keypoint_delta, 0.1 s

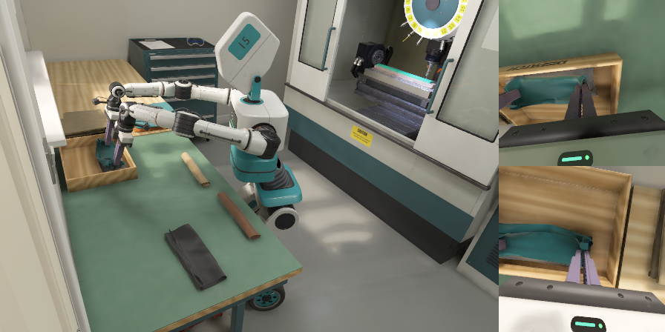R -611 782 1439, -24 96 -14, -50 0 86, 7. L -512 783 1268, -31 95 -2, 48 14 -87, 4. Base. Camera 837, 4 51 86, 100 -8 0

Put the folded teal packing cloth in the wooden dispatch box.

R500508500498501504502501496 L500508499502501497497500505 B500500500
